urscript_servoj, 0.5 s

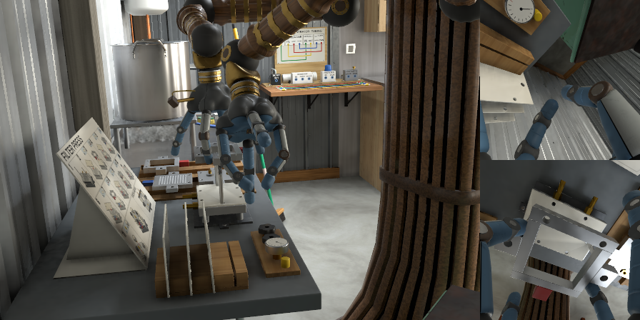R joints 35 92 -101 110 90 -78 -154, 614 -78 175, -3 2 -100, -66 -75 1, 123, tips 0 -72 179, 119 0 176, 0 71 179, -116 0 177. L joints 33 105 -118 108 73 -90 55, 701 296 198, 21 58 -79, -94 35 0, 14, tips 0 16 179, 146 0 158, 0 -17 179, -146 0 158. Torso joints 458. Base. Camera 1141 1104 484, -43 -86 -25, -89 46 -4
servoj([0.6101, 1.5996, -1.7642, 1.9158, 1.5640, -1.3656, -2.6874]) # right
rq_move(95) # right
set_thumb([0.000, -0.072, 0.179]) # right
set_index([0.119, 0.000, 0.176]) # right
set_middle([0.000, 0.071, 0.179]) # right
set_ring([-0.116, 0.000, 0.177]) # right
servoj([0.5778, 1.8319, -2.0653, 1.8763, 1.2730, -1.5631, 0.9653]) # left
rq_move(237) # left
set_thumb([0.000, 0.016, 0.179]) # left
set_index([0.146, 0.000, 0.158]) # left
set_middle([0.000, -0.017, 0.179]) # left
set_ring([-0.146, 0.000, 0.158]) # left
set_torso([0.458])
set_base([0.000, 0.000, 0.0000])

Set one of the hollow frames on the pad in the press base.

servoj([0.6083, 1.5826, -1.7775, 1.9105, 1.5447, -1.3582, -2.6875]) # right
rq_move(114) # right
set_thumb([0.000, -0.046, 0.174]) # right
set_index([0.118, 0.000, 0.176]) # right
set_middle([0.000, 0.034, 0.170]) # right
set_ring([-0.116, 0.000, 0.176]) # right
set_thumb([0.000, 0.016, 0.178]) # left
